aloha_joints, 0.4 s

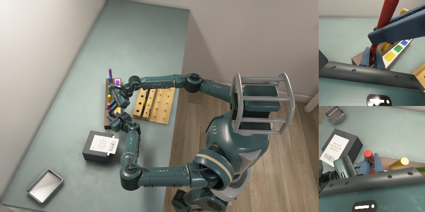R joints 91 -10 -89 34 -73 48 -24, 651 169 133, 34 63 -70, 88 -47 0, 14. L joints 88 42 -110 98 6 -46 -82, 652 169 73, 92 -13 -37, -14 -99 0, 14. Torso joints 443. Base. Camera 42 701 1219, 30 -53 -80, -81 -58 7
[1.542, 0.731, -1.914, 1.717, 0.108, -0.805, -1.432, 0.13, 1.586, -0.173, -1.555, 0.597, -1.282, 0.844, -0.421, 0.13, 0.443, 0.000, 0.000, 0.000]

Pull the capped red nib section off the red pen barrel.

[1.546, 0.731, -1.916, 1.716, 0.120, -0.803, -1.439, 0.00, 1.613, -0.177, -1.545, 0.589, -1.275, 0.871, -0.415, 0.00, 0.443, 0.000, 0.000, 0.000]
